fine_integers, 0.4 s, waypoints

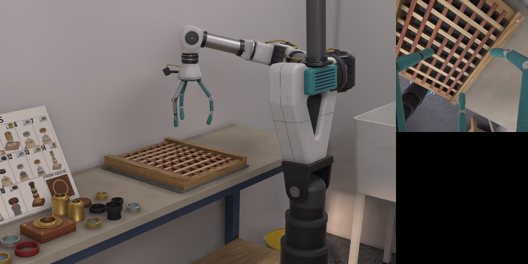R 559 -115 154, -1 3 -100, 5 -100 -3, 123, tips 0 -68 200, 59 34 200, -59 34 200. Base. Camera -864 1458 689, 64 -73 -26, -75 -66 0
55942,-11492,15408,-31092,-776,133,12317,0,-6808,19980,5868,3415,20004,-5882,3409,19953,0,0,0

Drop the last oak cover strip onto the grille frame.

56799,111,21560,-31097,-759,121,17490,0,-9592,19990,8268,4845,20018,-8287,4788,19967,4,-14,0
